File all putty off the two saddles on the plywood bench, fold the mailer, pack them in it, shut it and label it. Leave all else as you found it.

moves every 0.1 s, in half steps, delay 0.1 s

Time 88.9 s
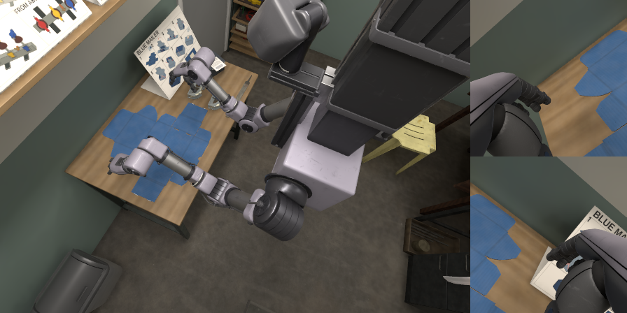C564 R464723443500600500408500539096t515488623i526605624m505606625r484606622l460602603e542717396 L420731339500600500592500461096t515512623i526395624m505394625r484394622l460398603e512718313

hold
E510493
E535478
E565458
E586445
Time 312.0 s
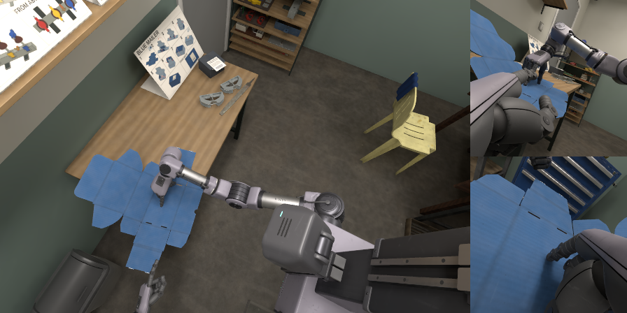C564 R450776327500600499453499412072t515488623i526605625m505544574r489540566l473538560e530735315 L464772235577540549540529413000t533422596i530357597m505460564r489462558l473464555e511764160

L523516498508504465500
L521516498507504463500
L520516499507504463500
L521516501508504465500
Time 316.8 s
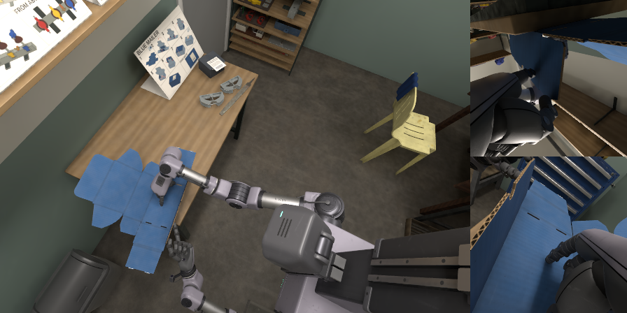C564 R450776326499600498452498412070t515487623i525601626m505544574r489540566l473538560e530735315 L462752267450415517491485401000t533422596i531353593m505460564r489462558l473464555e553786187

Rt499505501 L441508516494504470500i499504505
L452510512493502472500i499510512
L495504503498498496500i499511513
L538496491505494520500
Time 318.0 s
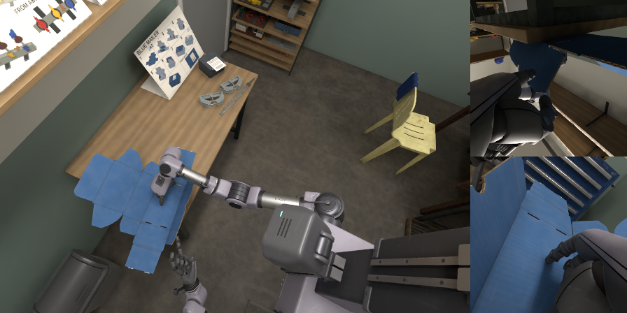C564 R450776326499600498453498412070t515487622i525600626m505544574r489540566l473538560e530735315 L466760252446418518490485402001t533422596i531353592m505460564r489462558l473464555e556782169

L520522459i500500501
hold
Li500500499
Li500502502
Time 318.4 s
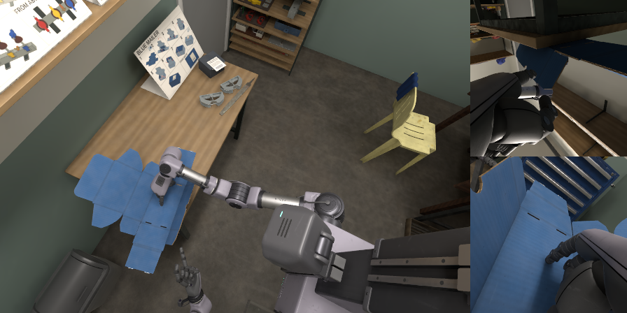C564 R450776326499600498453498412070t515487622i525600626m505544574r489540566l473538560e530735315 L470764243447417517491485402000t533422596i531355595m505460564r489462558l473464555e558779161

hold
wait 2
Rt498505501 L504502498
hold
hold
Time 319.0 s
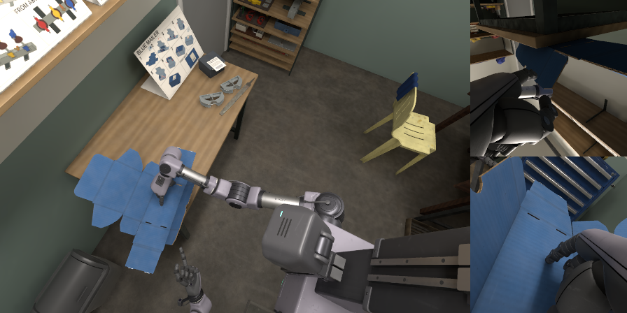C564 R450776326499600498453498412070t515487622i525600626m505544574r489540566l473538560e530735315 L470764243447417517491486401000t533422596i530357596m505460564r489462558l473464555e558779161

hold
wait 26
L490492503487506504500
L478482504473512509500
L462474501469514510500
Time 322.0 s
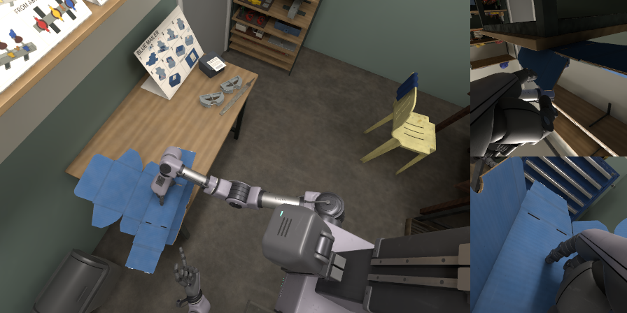C564 R450776327499600498452498412069t515488623i525600626m505544574r489540566l473538560e530735315 L469763244449417524488479403000t533422596i530357596m505460564r489462558l473464555e556779159

L454468496469514510500
L440460491471514514500
L426452485476512519500
L416448483482510522500
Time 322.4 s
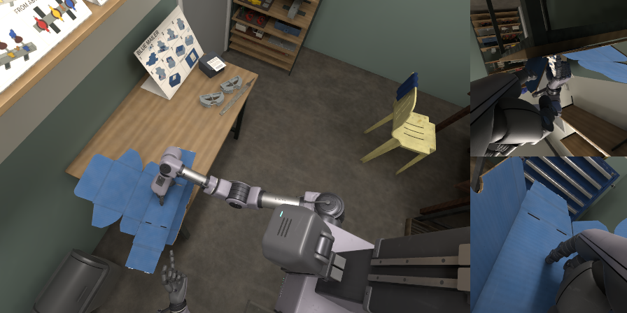C564 R450776326499600498453498412069t515488622i525600626m505544574r489540566l473538560e530735315 L458756244462421547482456412000t533422596i530357597m505460564r489462558l473464555e540772150

L413452482488510521500
L411458481491508522500
L406466481493506526500
L406480495493506528500
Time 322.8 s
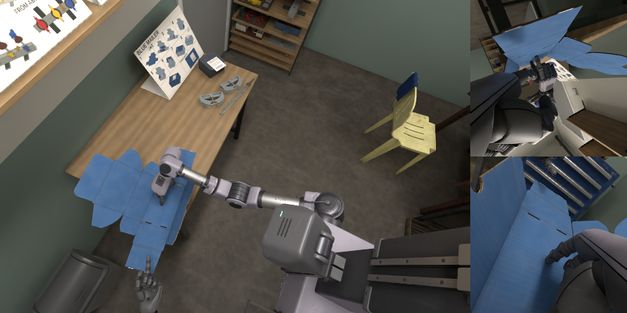C564 R450776326499600498453498412069t515488622i525600626m505544574r489540566l473538560e530735315 L438745240480420557485445418000t533422596i530357597m505460564r489462558l473464555e520765152

L408492512492506529500
L420508537487508528500
L435524558481510525500
L459534576477512518500
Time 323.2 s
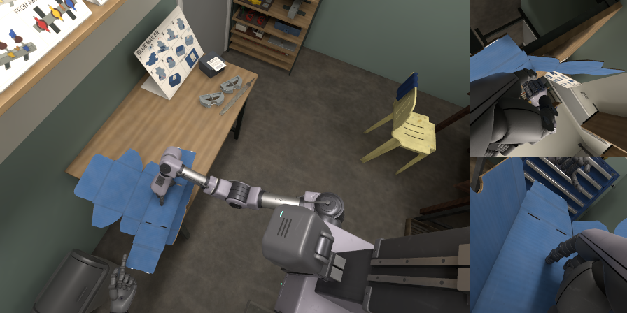C564 R450776326499600498453498412069t515488622i525600626m505544574r489540566l473538560e530735315 L420745245502424565493436424000t533422596i530357597m505460564r489462558l473464555e501760170

L477538585474514515500
L491538587472516511500
L503534583473516509500
L510526575482510504500
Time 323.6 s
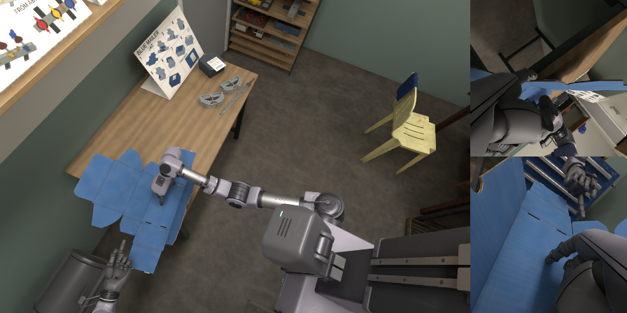C564 R450776326499600498453498412069t515488622i525600626m505544574r489540566l473538560e530735315 L416754264518438576492422438000t533422596i530357597m505460564r489462558l473464555e488751192

L513518563
L510512535
L504504509
hold
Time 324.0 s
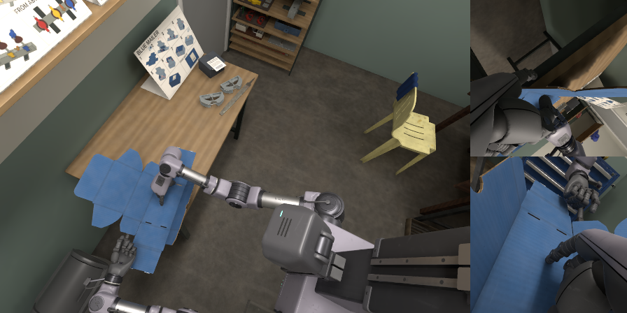C564 R450776327499600498453498412069t515488623i525600626m505544574r489540566l473538560e530735315 L418757275521442579491419443000t533422596i530357597m505460564r489462558l473464555e486747202

hold
hold
hold
L515480490497498499500
Rt499505501 L530460483496498500500
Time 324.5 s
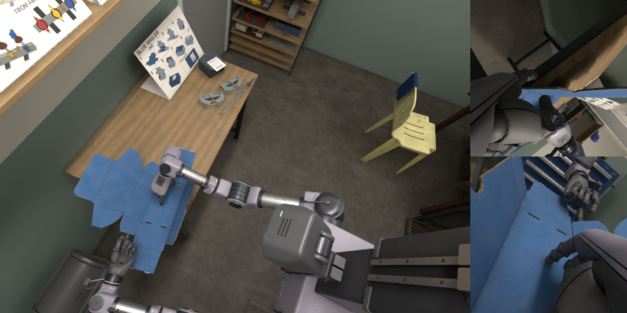C564 R450776327499600498453498412069t515488623i525600626m505544574r489540566l473538560e530735315 L418756275520443579491418443000t533422596i530357597m505460564r489462558l473464555e486748203

L542456491496500500500
L544454508497500499500i500501501
L544460525497500499500i500502503
L538468537497500499500i499504505
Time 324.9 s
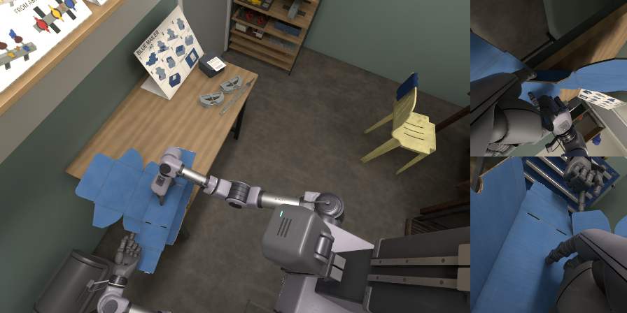C564 R450776327499600498453498412069t515488623i525600626m505544574r489540566l473538560e530735315 L426747275520446582492416446000t533422596i531355595m505460564r489462558l473464555e494759196

L532476547497500499500i499506507
L524488555
L516502559497500499500
L505512560497498499500i500502501
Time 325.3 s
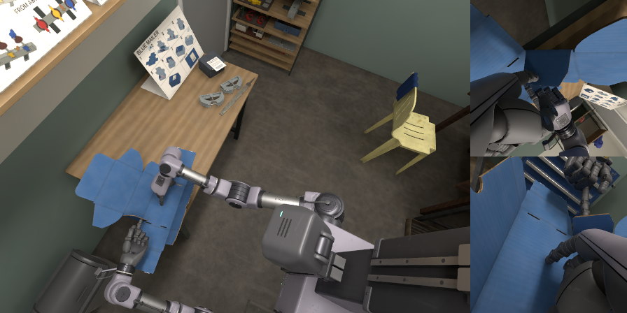C564 R450776327499600498453498412069t515488623i525600626m505544574r489540566l473538560e530735315 L432743286519448583492415448000t533422596i530359600m505460564r489462558l473464555e498762202

L496524555497498499500i500498497
L490528543497500499500i501494492
L501504502i501491489
L513478458502500499500i501491489
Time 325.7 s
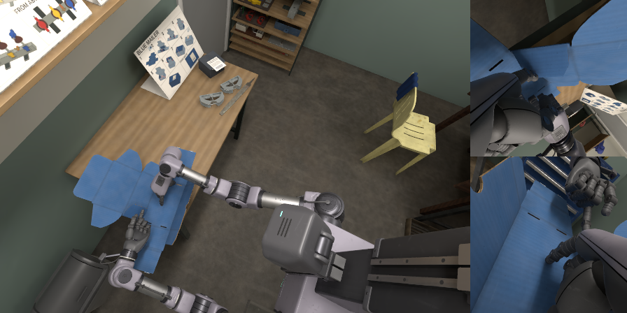C564 R450776327499600498453498412069t515488623i525600626m505544574r489540566l473538560e530735315 L431747296519449584492414450000t533422596i530357597m505460564r489462558l473464555e498760212

L508474434i501496495
L498476428i500501502
L492478428i499505507
L492480433i499505507
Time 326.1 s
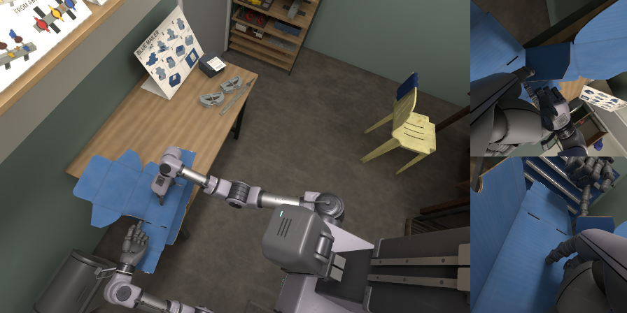C564 R450776327499600498453498412069t515488623i525600626m505544574r489540566l473538560e530735315 L432741282518449584492414449001t533422596i531352591m505460564r489462558l473464555e498762202

L496490460
L499498485
L502502499503500501500
hold
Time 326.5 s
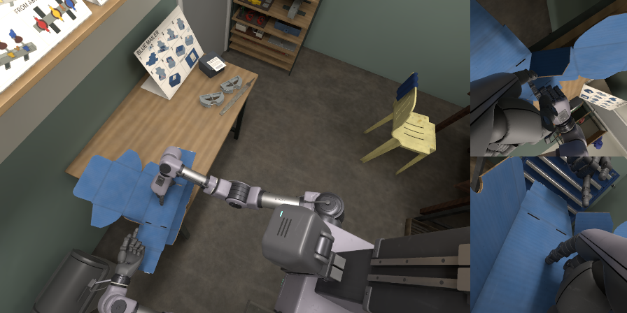C564 R450776327499600498453498412069t515488623i525600626m505544574r489540566l473538560e530735315 L430739275518449584492414449000t533422596i530357597m505460564r489462558l473464555e497761194

hold
L502500499
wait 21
L537510480497502499500
L569518460494506496500
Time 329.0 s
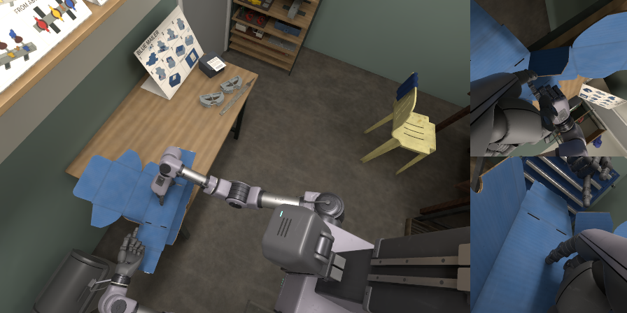C564 R450776327499600498453498412069t515488623i525600626m505544574r489540566l473538560e530735315 L430739275519448583492415448000t533422596i530357597m505460564r489462558l473464555e497761194

L575524443489508492500
L564520435489512487500
L552522424491512486500
L542526422497510490500
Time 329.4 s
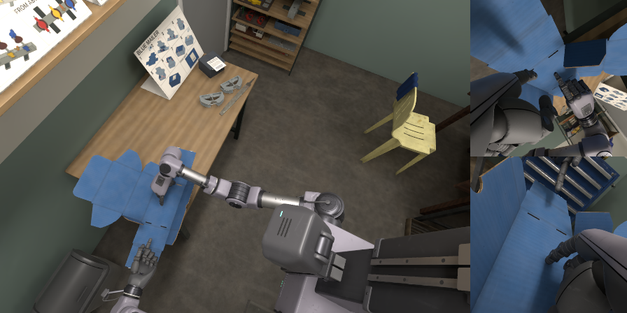C564 R450776327499600498453498412069t515488623i525600626m505544574r489540566l473538560e530735315 L445743265520452586485412455000t533422596i530357597m505460564r489462558l473464555e505766178

L549536445510506502500
L564542476521500512500
L577538498526494516500
L576532510522492518500
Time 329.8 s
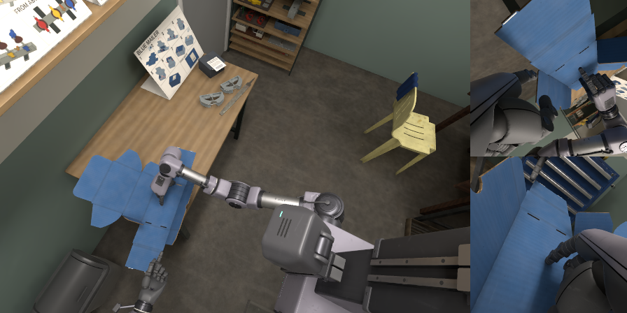C564 R450776326499600498453498412068t515488623i525599626m505544574r489540566l473538560e530735315 L456750253523447582483415450000t533422596i530357597m505460564r489462558l473464555e514767161

L556526533514494511500
L529518550504498505500
L511508537
L503502512
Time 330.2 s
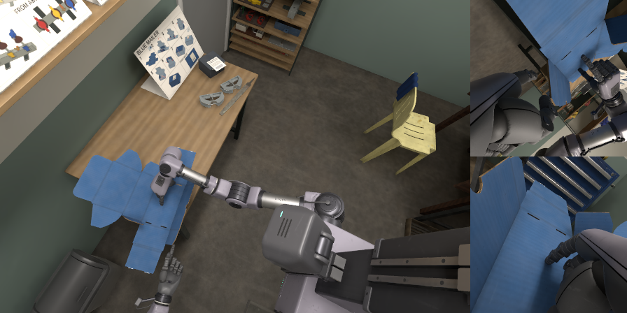C564 R450776326499600498453498412068t515488623i525599626m505544574r489540566l473538560e530735315 L468755260525440576493420440000t533422596i530357597m505460564r489462558l473464555e526774164

hold
hold
hold
hold
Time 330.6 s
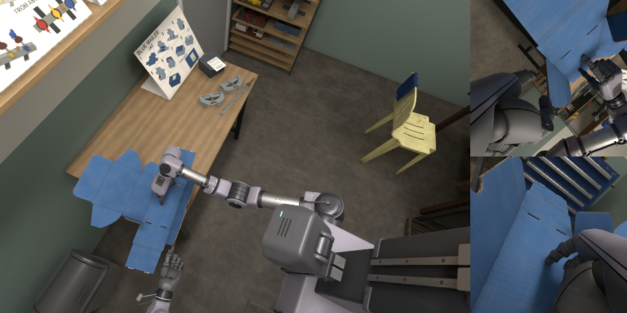C564 R450776327499600498453498412068t515489623i525599626m505544574r489540566l473538560e530735315 L468755262525441577493420440000t533422596i530357597m505460564r489462558l473464555e526775166

L480486496500502500500
L460472500501506502500
L452466510500506504500
L459468525500506504500
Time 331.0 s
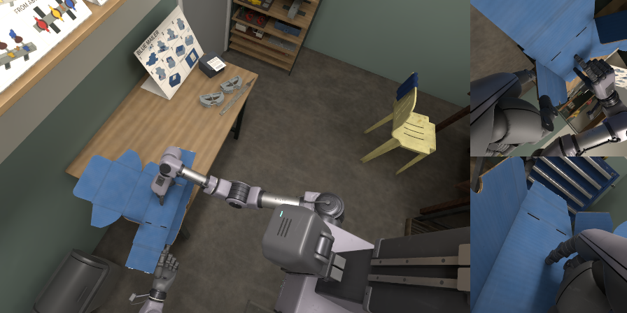C564 R450776327499600498453498412068t515489623i525599626m505544574r489540566l473538560e530735315 L462751262528441576492420440000t533422596i530357597m505460564r489462558l473464555e521773168

L470472539499506503500
L479476548500506504500i500500499
L493484554500506504500i500499498
L506494557500506504500i500500499
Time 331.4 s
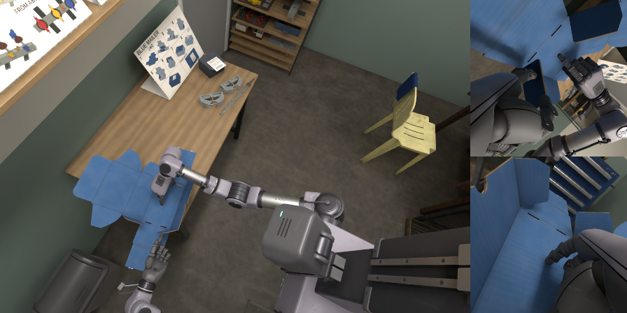C564 R450776327499600498453498412068t515489623i525599626m505544574r489540566l473538560e530735315 L456745271533442575492419441000t533422596i530355595m505460564r489462558l473464555e512772181

L519502557502506504500i500502502
L529510550501506502500i499504505
L540520541499506503500i499506507
L537522526499504503500i499505506
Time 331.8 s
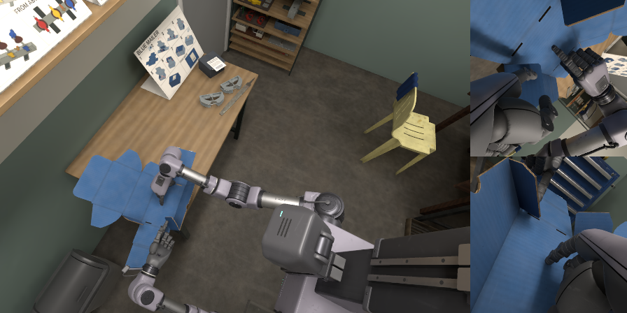C564 R450776327499600498453498412068t515489623i525599626m505544574r489540566l473538560e530735315 L460746282538443573491419442000t533422596i530358597m505460564r489462558l473464555e513773195

L506504499500500500500i499505506
L471482472501496497500i500502503
L459476449i500498499
L469480437499498498500i501492491
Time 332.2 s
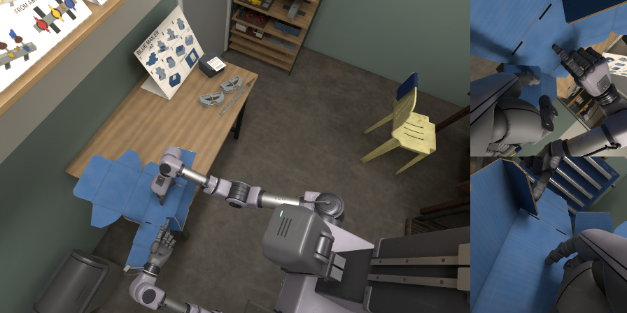C564 R450776327499600498453498412068t515489623i525599626m505544574r489540566l473538560e530735315 L459746281538443573492419442000t533422596i530363604m505460564r489462558l473464555e513774196

L476484432i501494492
L479486434
L487492460i500497496
L497498486i500496495
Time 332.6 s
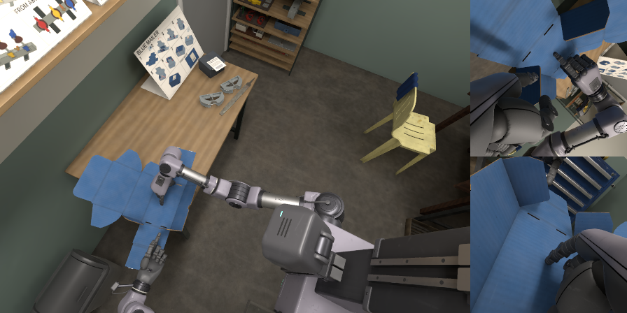C564 R450776327499600498453498412068t515489623i525599626m505544574r489540566l473538560e530735315 L453742267537444574492419442000t533422596i530358599m505460564r489462558l473464555e508769182

hold
Li500498497
hold
hold
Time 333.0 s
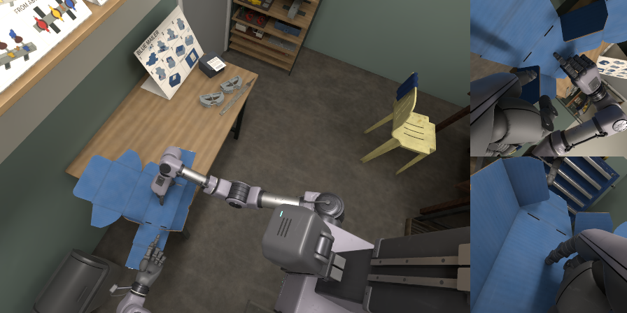C564 R450776327499600498453498412068t515489623i525599626m505544574r489540566l473538560e530735315 L453742267537443573491419442000t533422596i530356596m505460564r489462558l473464555e507768181

Rt500504501 Li500498497
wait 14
L502502499
hold
hold
hold
hold
hold
L531508481510496511500
L559518462520490523500
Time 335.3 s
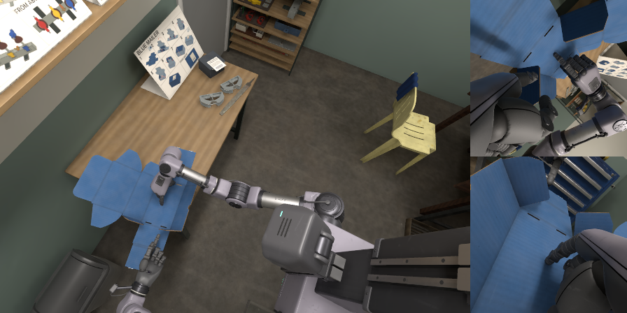C564 R450776327499600498453498412068t515488623i525599626m505544574r489540566l473538560e530735315 L454742266538443573493420441000t533422596i530357598m505460564r489462558l473464555e507768181

L578536460523492524500
L584548468523496524500
L578560473526498525500
L566570472526498525500
